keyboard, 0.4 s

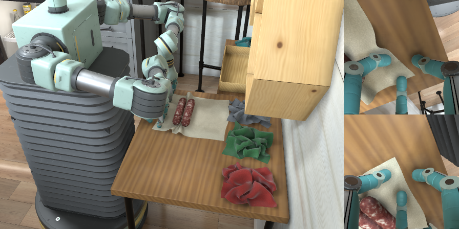R -57 831 1024, 0 100 0, -31 0 95, 38, tips 0 -27 146, 23 14 146, -23 14 146. L -22 831 1195, 1 100 0, -98 1 21, 37, tips 0 27 147, 24 -13 146, -23 -13 147. Base. Camera 846, 0 62 79, 100 0 0

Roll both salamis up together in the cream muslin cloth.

R> f2 w1 x38 thumb 0 20 -7 index -22 -12 -11 middle 22 -13 -12 L> s2 x9 thumb 0 -1 0 index -2 1 0 middle 3 2 -1
